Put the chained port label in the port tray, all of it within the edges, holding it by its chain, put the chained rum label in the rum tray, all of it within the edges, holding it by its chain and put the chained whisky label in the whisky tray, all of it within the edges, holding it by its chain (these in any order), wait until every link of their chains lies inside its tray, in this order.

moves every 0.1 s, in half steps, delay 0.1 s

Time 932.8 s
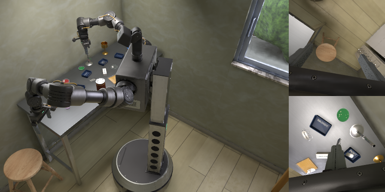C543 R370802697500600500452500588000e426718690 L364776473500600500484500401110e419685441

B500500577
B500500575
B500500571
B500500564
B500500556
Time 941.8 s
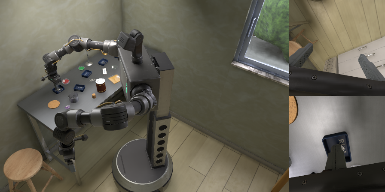C543 R325839631500600500420500560000e378741646 L412776423500600500527500404110e472685418

hold
hold
R500500500500500500534
hold
hold
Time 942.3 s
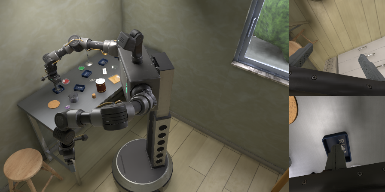C543 R325839631500600500420500560004e378741646 L412776423500600500527500404110e472685418

hold
hold
hold
hold
hold
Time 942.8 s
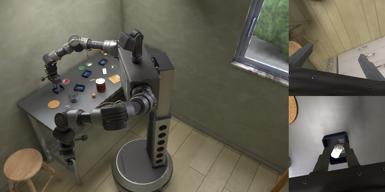C543 R325839631500600500420500560034e378741646 L412776423500600500527500404110e472685418

hold
hold
hold
hold
hold
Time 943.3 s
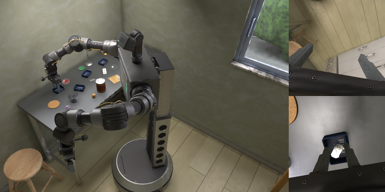C543 R325839631500600500420500560034e378741646 L412776423500600500527500404110e472685418

hold
R500492500
R500482500
R500464500
R502448500
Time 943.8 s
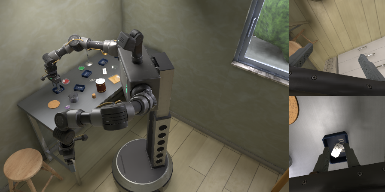C543 R325837631500600500420500560034e379739647 L412776423500600500527500404110e472685418

R500430500
R500420500
R500424500
R502438500
R500456500
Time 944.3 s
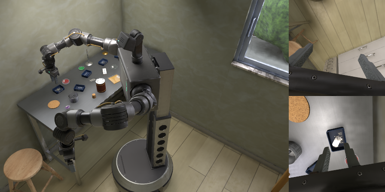C543 R325818631499600500420500560034e380727650 L413776423500600500527500404110e472685418

R500474500
R500488500
hold
hold
hold
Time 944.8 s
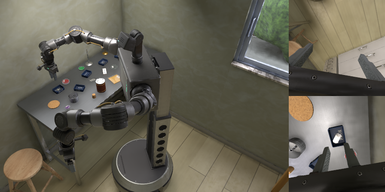C543 R325813631500600500420500560034e380725650 L412776423500600500527500404110e472685418

hold
hold
hold
hold
hold
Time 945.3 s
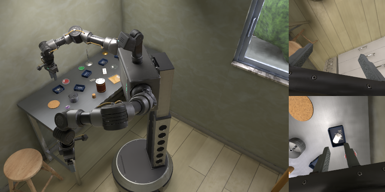C543 R325813631500600500420500560034e380725650 L412776423500600500527500404110e472685418

hold
hold
hold
hold
hold
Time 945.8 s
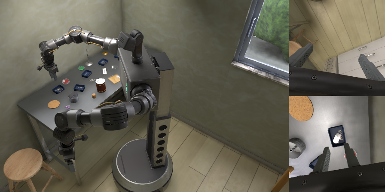C543 R325813631500600500420500560034e380725650 L412776423500600500527500404110e472685418

hold
hold
hold
hold
hold
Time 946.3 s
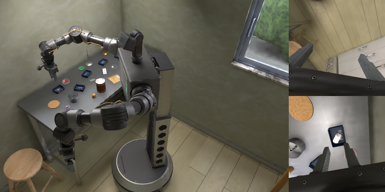C543 R325813631500600500420500560034e380725650 L412776423500600500527500404110e472685418

done
